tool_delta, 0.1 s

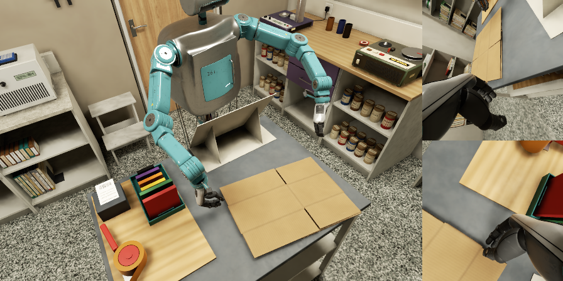R -32 892 585, 75 64 17, -63 76 -14, 9, tips 15 35 125, 21 58 125, 4 59 125. L 473 880 956, 34 94 -3, 40 -11 91, 45, tips 15 -17 125, 21 -77 126, 4 -77 126. Base. Camera 972, -5 69 72, 100 7 0

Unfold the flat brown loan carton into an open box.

R495503505500504503501t500500500i500500500m500500500 L485473482512503476491t500496499i500504499m500502499 B500500500
